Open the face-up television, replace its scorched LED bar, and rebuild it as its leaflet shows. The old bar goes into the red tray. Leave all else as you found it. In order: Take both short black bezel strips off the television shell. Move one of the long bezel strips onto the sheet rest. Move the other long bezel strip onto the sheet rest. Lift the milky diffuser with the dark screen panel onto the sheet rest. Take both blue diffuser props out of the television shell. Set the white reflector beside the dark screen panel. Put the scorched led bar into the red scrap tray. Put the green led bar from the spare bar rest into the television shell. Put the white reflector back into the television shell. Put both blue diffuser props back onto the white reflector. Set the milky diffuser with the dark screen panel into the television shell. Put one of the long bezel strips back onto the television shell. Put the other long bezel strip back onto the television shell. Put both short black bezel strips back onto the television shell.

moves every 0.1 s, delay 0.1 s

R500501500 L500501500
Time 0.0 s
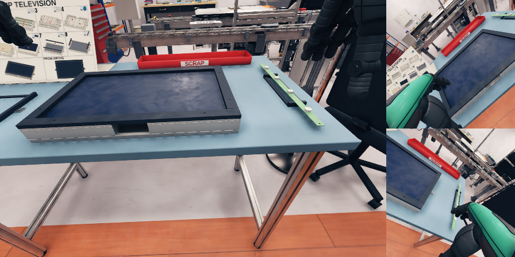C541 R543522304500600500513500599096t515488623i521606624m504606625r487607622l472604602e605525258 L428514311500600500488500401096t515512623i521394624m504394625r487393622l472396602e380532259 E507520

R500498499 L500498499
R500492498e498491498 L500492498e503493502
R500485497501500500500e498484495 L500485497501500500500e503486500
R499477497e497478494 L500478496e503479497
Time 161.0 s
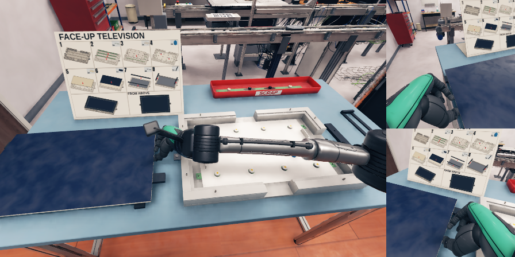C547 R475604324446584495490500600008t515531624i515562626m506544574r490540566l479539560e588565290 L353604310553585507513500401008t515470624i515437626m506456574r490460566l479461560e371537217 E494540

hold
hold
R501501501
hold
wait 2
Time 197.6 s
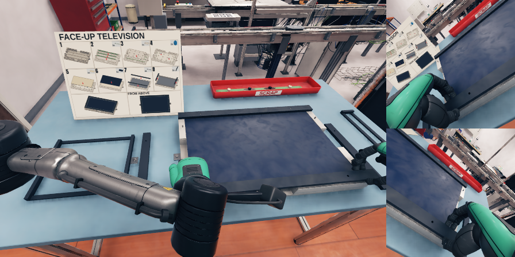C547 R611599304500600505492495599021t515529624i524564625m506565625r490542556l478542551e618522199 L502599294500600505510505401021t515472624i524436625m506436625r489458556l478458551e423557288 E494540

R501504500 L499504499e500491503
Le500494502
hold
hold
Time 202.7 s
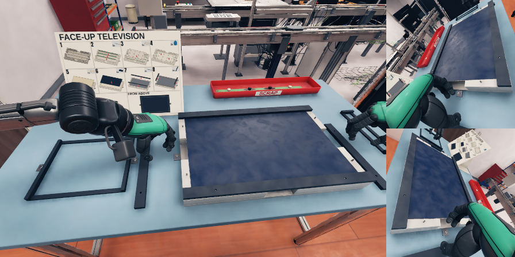C547 R625592329499600502410498543039t515520624i524574625m507573625r490540566l478539560e627536243 L475593318501600502421502439038t515480624i524427625m506426625r490460566l479461560e383534261 E494540

R509501502500482500500 L484501501500519500500
R510501501499481499500 L485501499499519501500
R510502500499481499500 L485501498499519501500
R510502499499481499500 L485502498499519501500e498500497
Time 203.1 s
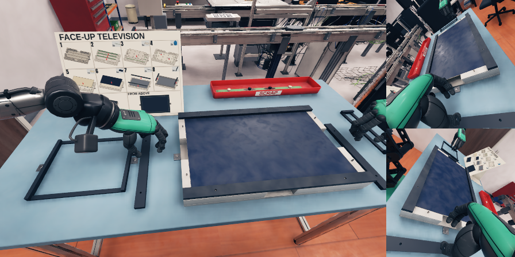C547 R628592330499600501402498521039t515520624i524574625m507573625r490540566l478539560e625537251 L470593319501600501409502459038t515480624i524427625m506426625r490460566l479461560e381535259 E494540

R510505498499482499500 L486506497500518500500e499501498
R509520498499485499500 L489521497500515500500e500507500
R506536498499489499500 L491536497499511500500e502513503
R503539499500494499500 L496538499499506500500e503513504
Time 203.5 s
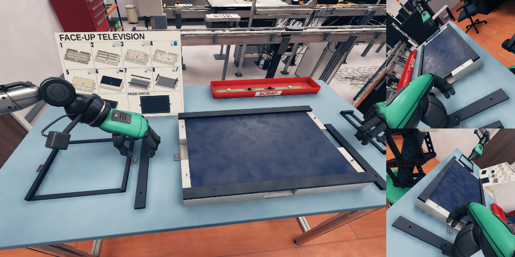C547 R632596329499600500400499496039t515520624i524574625m507573625r490540566l478539560e622539261 L464596318501600501402501482038t515480624i524427625m506426625r490460566l479461560e381537258 E494540

R501532500 L499532500500502500500e502509503
R500518500 L500519499
R500507500
hold
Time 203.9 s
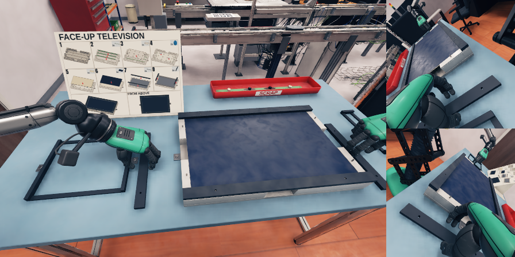C547 R633608329500600500401500490039t515520624i524574625m507573625r490540566l478539560e620542264 L463609317501600500401501488038t515480624i524427625m506426625r490460566l479461560e382541259 E494540

hold
R500505500 L500505501
R500509500 L500509501
R500510500 L500510500
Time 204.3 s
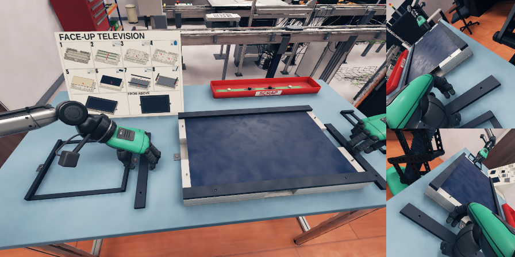C547 R633609329500600500400500490039t515520624i524574625m507573625r490540566l478539560e620543265 L463610317501600501401501487038t515480624i524427625m506426625r490460566l479461560e382542259 E494540

R500508500 L500508499
hold
L500502500
hold
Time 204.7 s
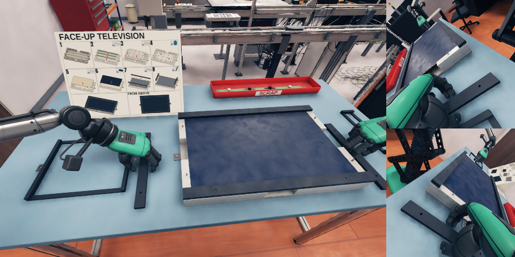C547 R633612329500600500400500490039t515520624i524574625m507573625r490540566l478539560e619544265 L463612317501600501401501487038t515480624i524427625m506426625r490460566l479461560e382543259 E494540

R500501500t500504500i500496500m500495500 Lt500495500i500505500m500505500
hold
Rt500504500i500496500m500495500 Lt500495500m500505500
Rt500503500i500496500m500495500 Lt500496500i500505500m500505500
Rt500503500i500496500m500495500 Lt500496500i500505500m500505500
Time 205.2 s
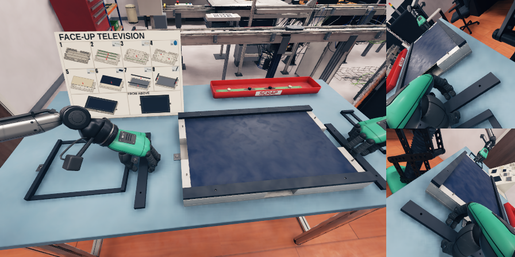C547 R633612329500600500400500490030t515524624i524570625m507568625r490540566l478539560e619544265 L463612317501600501401501487029t515475624i524432625m506431625r490460566l479461560e382543259 E494540

Rt500503500i500496500m500495500 Lt500496500i500505500m500505500
Rt500503500i500496500m500495500 Lt500501500i500505500m500506500
Rt500499500i500496500m499500500 Lt500496499i499502499m500502499r500500499
Ri500496500 Lt501488497i499504499m500504498r500500497l500500498
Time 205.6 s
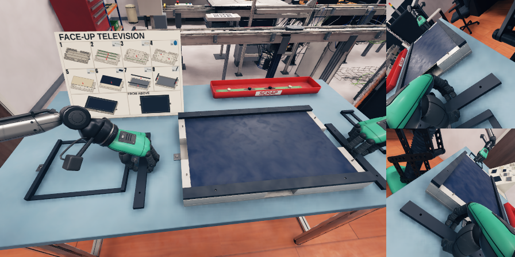C547 R633612329500600500400500490024t515526624i524565625m507564626r490540566l478539560e619544265 L463612317501600501401501487023t515474625i524436626m507435626r490460566l479461560e382543259 E494540

Ri500498500m500501499 Lt502480495i499505498m499505497l501500497
Rt501508499i499499500m500495499l501500499 Li499507498m499507497r500500497
Rt501515497i499497499m500492498r500500497l501500497 Li499509497m499509496r500500497l501499497
Rt502520495i499494498m500490497 Lr500500497
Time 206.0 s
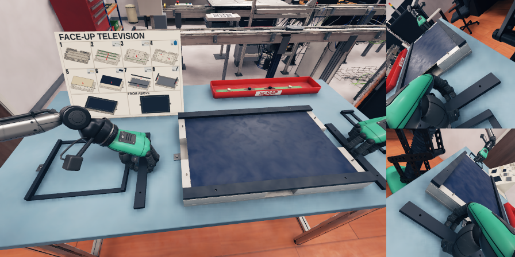C547 R633612329500600500400500490023t515525624i524563625m506563625r490540566l479539559e619544265 L463612317501600501401501487021t515472624i524436625m506435625r490460563l479461557e382543259 E494540

Rt501517495i499493497r500500497 Lt501483495m500509497r500500497l500500498
Rt501517495i499492497m500490496r500500497l501501497 Lr500500497l500500498
Ri499492498m499490496
Rr500500497 Lr500499497l500499498
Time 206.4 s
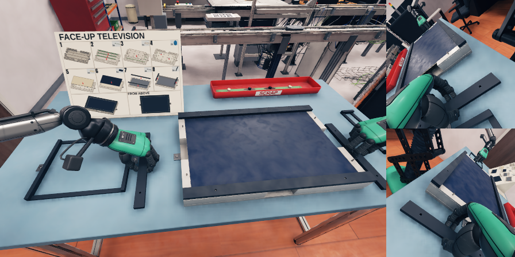C547 R633612329500600500400500490021t515527624i524563625m507563625r490540561l479540555e619544265 L463612317501600501401501487021t515472624i524436625m506436625r490460559l479460554e382543259 E494540

Rr500501497l500500498
hold
R500497500r500501497l500500498 L500497500r500499498l500499498
R500490500 L499490500
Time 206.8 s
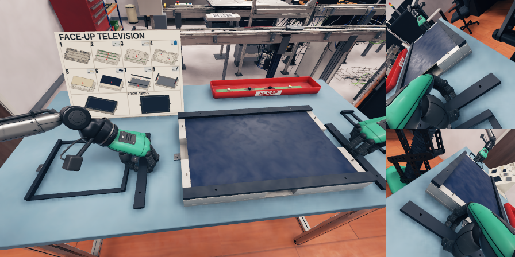C547 R633611329500600500400500490021t515527624i524563625m506563625r490540559l479540553e619544265 L463612317501600501401501487021t515472624i524436625m506436625r490459558l479460553e382543259 E494540

R499479500 L501478501
R497467501r500501499l500501499 L505467501r500498499l500499500
R490463503 L516464504
R479469506 L532470508e514486522
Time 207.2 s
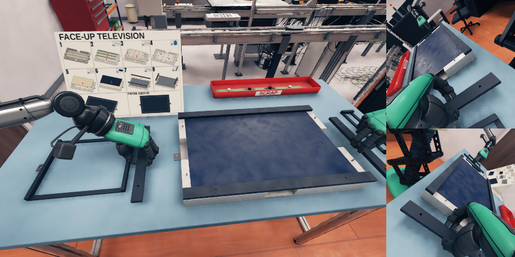C547 R632601329500600500400500490021t515527624i524563625m506563625r490541557l479541552e621541263 L464601318501600501401501487021t515472624i524436625m506436626r490458556l478458551e382540259 E494540

R471480510r499501499l500501499 L545480512e524487533
R467492512 L552492514500501500500e532492538
R468499512 L551499513500501500500e533497535
R471502509 L545503511e531499529
